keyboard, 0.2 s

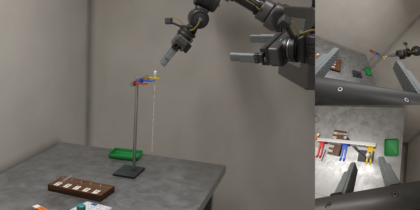R 36 235 1917, -58 81 0, -1 0 100, 44. L 243 119 1367, -79 7 61, 55 -36 76, 110. Camera 671, 1 21 98, 100 -4 0

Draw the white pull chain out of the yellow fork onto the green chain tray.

R> a15 f20
